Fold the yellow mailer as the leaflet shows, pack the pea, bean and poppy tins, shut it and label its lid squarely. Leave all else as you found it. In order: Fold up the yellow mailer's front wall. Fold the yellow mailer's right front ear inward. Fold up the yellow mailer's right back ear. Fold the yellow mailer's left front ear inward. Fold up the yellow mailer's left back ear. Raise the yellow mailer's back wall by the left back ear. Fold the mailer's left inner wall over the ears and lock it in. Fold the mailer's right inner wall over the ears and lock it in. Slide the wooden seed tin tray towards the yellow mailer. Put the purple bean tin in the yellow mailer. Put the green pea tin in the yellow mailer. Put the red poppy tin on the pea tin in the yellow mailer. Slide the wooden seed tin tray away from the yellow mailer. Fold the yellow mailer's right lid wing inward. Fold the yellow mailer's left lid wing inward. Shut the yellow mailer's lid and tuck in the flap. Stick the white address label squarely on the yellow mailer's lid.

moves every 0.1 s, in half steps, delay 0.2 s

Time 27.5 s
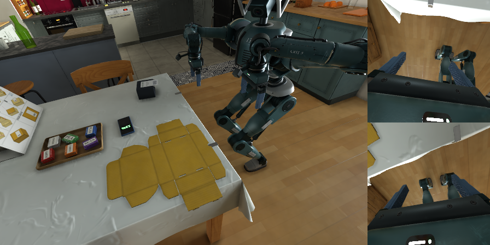C542 R508627482501600500477500597110e506581557 L559611405499600500477500597110e631568386

hold
B501501500
B502504501
B504509503
B506514504
B508518505
B509522506
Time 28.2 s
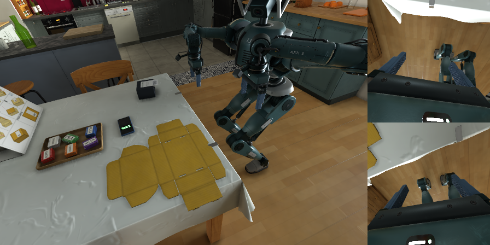C542 R507627479501600500477500597110e504581552 L559611402499600500477500597110e631568382

B511525507
B512528508
B513531509
B514533509
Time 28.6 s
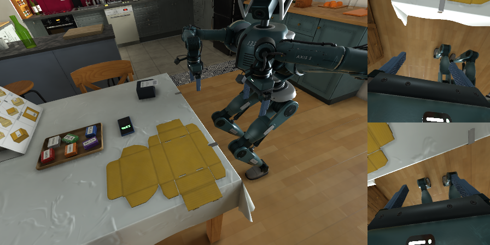C542 R506627466501600501475500597110e501581538 L560611390499600500475500597110e632568371

B516535509
B516536510
B516537511
B516537511
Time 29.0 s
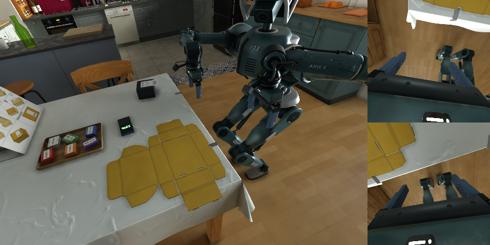C542 R504627447501600501472500596110e498581519 L560611373499600500472500596110e633568355

B516536510
B515535509
B514534509
B514532509
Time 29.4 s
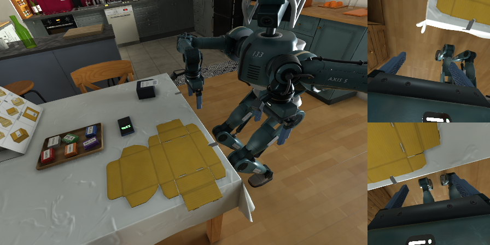C542 R503627426501600501469500595110e494581498 L561611354500600500469500595110e635568339

B513529509
B512526508
B510523506
B508519505
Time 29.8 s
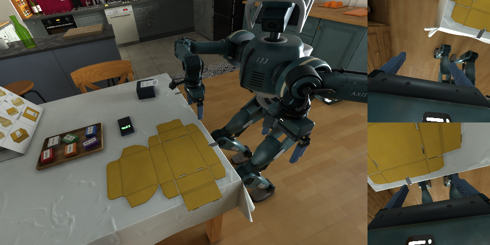C542 R503627408501600501467500594110e492581481 L563611338500600500466500594110e637568325

B506515504
B505511503
B503507502
hold
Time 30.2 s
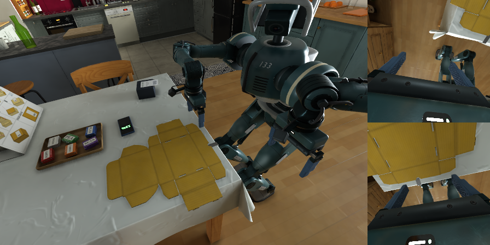C542 R503627398500600501465500594110e491581472 L564611329499600500465500594110e638568318

hold
hold
hold
hold
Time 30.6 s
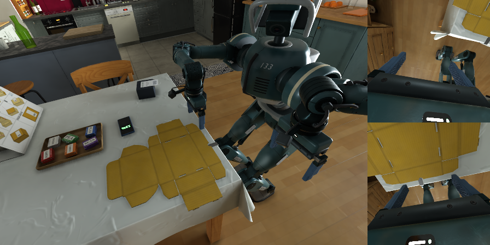C542 R503627397500600501465500594110e491581471 L565611328499600500465500594110e638568318

hold
R506500497498502496500
R514500494494502492500
R521502489492504488500e499500504
R529500486491506481500e499496507
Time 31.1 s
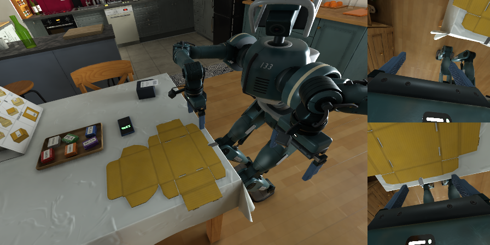C542 R504627397503600500466501594110e491582471 L565611328499600500465500594110e638568318

R539496481488508475500e498502509
R546492477484512470500e496506513
R551486474481516464500e496504513
R557478471481520458500e495508517
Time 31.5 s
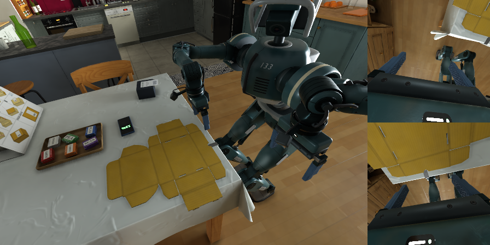C542 R512627393518598491472514595110e491582473 L565611327500600500465500594110e638568318

R559468465481522453500e495508517
R559456462481526447500e495510517
R555442461480532441500e495508520
R545428457480536436500e495508523
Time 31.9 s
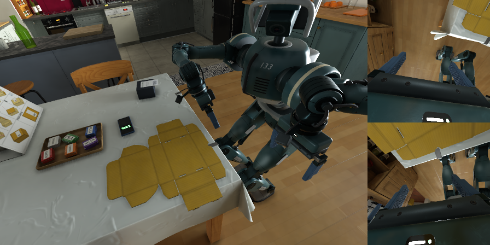C542 R524621386546584472496533594110e490583476 L565611327500600500465500594110e638568318

R531416455484540431500e495512523
R514408456487544426500e495512523
R494402456491548421500e495512526
R468402458493550418500e496514529
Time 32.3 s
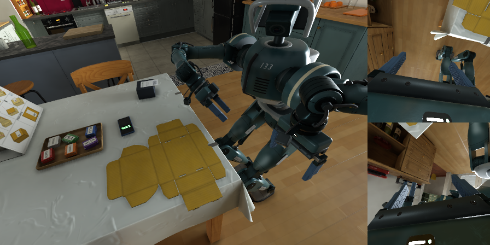C542 R533604376568550446541535584110e489585481 L565611328499600500465500594110e638568318

R443406459498552414500e497516524
R418420465503554411500e497516530
R397438474507556409500e498512528
R377462483511556407500e499514531
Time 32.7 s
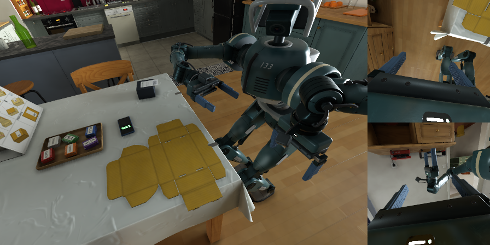C542 R524583367558506419581496558110e488587487 L565611328499600500465500594110e638568318

R367490492516556406500e498520528
R363518505518558406500
R369550519523556407500e501512528
R380578534527554408500e503512530 Le500502500
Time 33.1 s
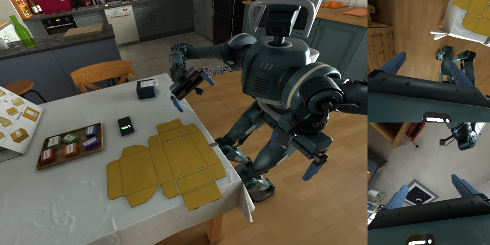C542 R496577363515490402572433518110e488590494 L565611327500600500465500594110e638568317

R399598546531552409500e504512528
R420608557533550414500e501512525
R443608565533546422500e502506524 Le499500501
R465598571534544431500e504496520
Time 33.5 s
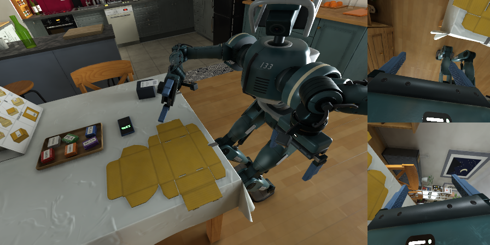C542 R472595372474517405510402480110e488593500 L565611327499600500465500594110e638568317

R484582574536540440500e504494517 Le499498501
R501574576536536446500e504498517
R512570582536534449500
R522560580535530453500
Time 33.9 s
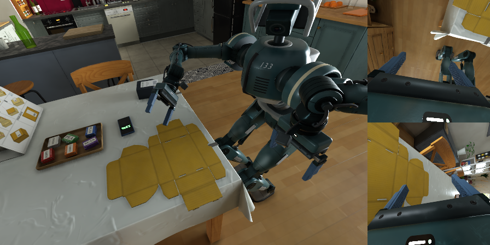C542 R465616388465556425453420462110e489593505 L565611328499600500465500594110e638568318

R530552579535526459500
R536542576534524463500e502498507
R537532572531520466500
R537526566528516469500
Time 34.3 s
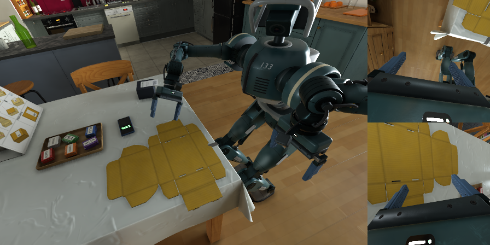C542 R471629406475584451422453460110e490591508 L565611327499600500465500594110e638567318

R535518559526514475500
R532512551525510479500
R526506543522508482500
R521504536516506485500e500504500
